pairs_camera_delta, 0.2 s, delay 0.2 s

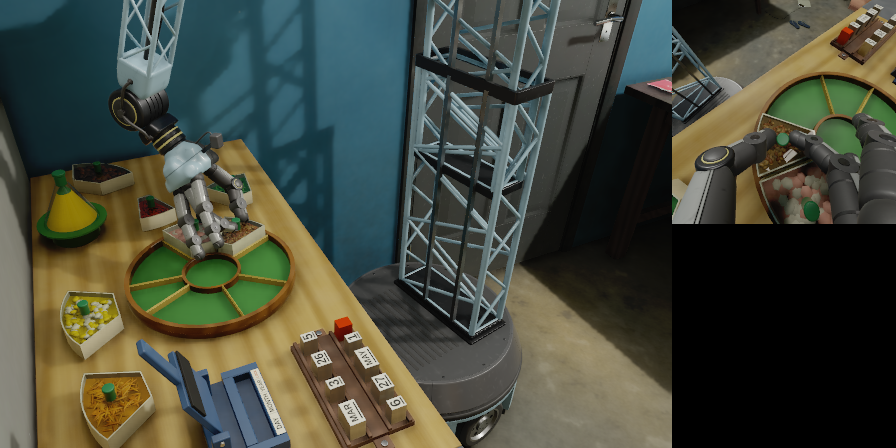R -203 -11 1139, 60 77 21, -38 50 -78, 15, tips 0 -22 175, 30 97 176, 0 16 178, -30 97 176. Camera 1525, 0 -83 -56

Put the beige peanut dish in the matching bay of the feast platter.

position x=-3 y=-31 z=-36 rotation rx=-0.4 ry=+5.4 rz=+3.2 grip=+20 thumb thumb_x=+0 thumb_y=-11 thumb_z=+0 index index_x=+0 index_y=+17 index_z=-11 middle middle_x=+0 middle_y=+12 middle_z=+0 ring ring_x=+0 ring_y=+17 ring_z=-11
